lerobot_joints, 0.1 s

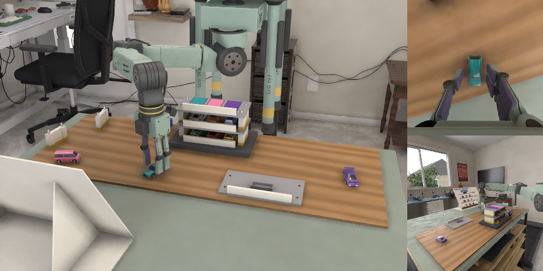R joints 56 98 -83 95 -82 97 -116, 752 -74 42, 0 0 -100, 40 92 0, 48. Torso joints 620. Base. Camera 1725 356 646, -86 -26 -45, -28 96 -1
{"j1.pos": 55.8, "j2.pos": 97.6, "j3.pos": -82.5, "j4.pos": 94.7, "j5.pos": -81.9, "j6.pos": 96.9, "j7.pos": -116.4, "grip.pos": 40, "t1.pos": 619.6, "forward.pos": 0.0, "left.pos": 0.0, "turn_left.pos": 0.0}

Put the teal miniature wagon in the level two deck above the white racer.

{"j1.pos": 55.9, "j2.pos": 97.0, "j3.pos": -83.2, "j4.pos": 95.1, "j5.pos": -82.7, "j6.pos": 96.2, "j7.pos": -116.3, "grip.pos": 20, "t1.pos": 619.7, "forward.pos": -0.1, "left.pos": -0.1, "turn_left.pos": 0.0}
